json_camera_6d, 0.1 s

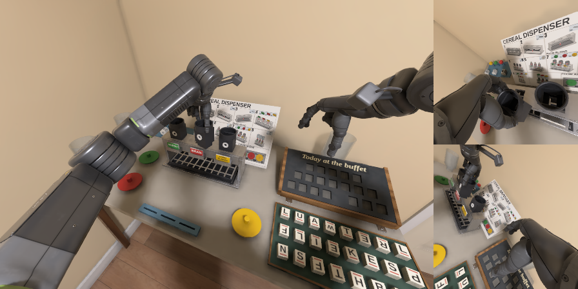R 254 -21 404, -1 69 72, -24 -70 67, 89, tips 15 -6 125, 24 98 126, 6 99 126, -10 40 66, -22 39 59. L -50 -78 598, 2 81 59, 35 55 -76, 61, tips 15 -6 125, 24 -82 125, 6 -81 125, -10 -42 56, -22 -42 51. Base. Head 8 32. Camera 570, -1 -80 -60
{"right": {"position": [0.254, -0.021, 0.404], "rotation": [-0.971, 0.164, -0.173, -0.238, -0.704, 0.669], "gripper": 0.089, "thumb": [0.015, -0.006, 0.125], "index": [0.024, 0.098, 0.126], "middle": [0.006, 0.099, 0.126], "ring": [-0.010, 0.040, 0.066], "little": [-0.022, 0.039, 0.059]}, "left": {"position": [-0.050, -0.078, 0.598], "rotation": [0.935, -0.221, 0.277, 0.354, 0.548, -0.758], "gripper": 0.061, "thumb": [0.015, -0.006, 0.125], "index": [0.024, -0.082, 0.125], "middle": [0.006, -0.081, 0.125], "ring": [-0.010, -0.042, 0.056], "little": [-0.022, -0.042, 0.051]}, "base": [0.000, 0.000, 0.000], "head": [0.132, 0.555]}

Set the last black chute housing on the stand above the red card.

{"right": {"position": [0.254, -0.021, 0.404], "rotation": [-0.971, 0.163, -0.174, -0.238, -0.705, 0.668], "gripper": 0.089, "thumb": [0.015, -0.006, 0.125], "index": [0.024, 0.099, 0.126], "middle": [0.006, 0.100, 0.126], "ring": [-0.010, 0.041, 0.066], "little": [-0.021, 0.039, 0.059]}, "left": {"position": [-0.060, -0.096, 0.623], "rotation": [0.867, -0.301, 0.398, 0.499, 0.512, -0.699], "gripper": 0.046, "thumb": [0.017, -0.042, 0.119], "index": [0.022, -0.062, 0.122], "middle": [0.005, -0.063, 0.120], "ring": [-0.010, -0.042, 0.056], "little": [-0.021, -0.041, 0.051]}, "base": [0.000, 0.000, 0.000], "head": [0.132, 0.555]}
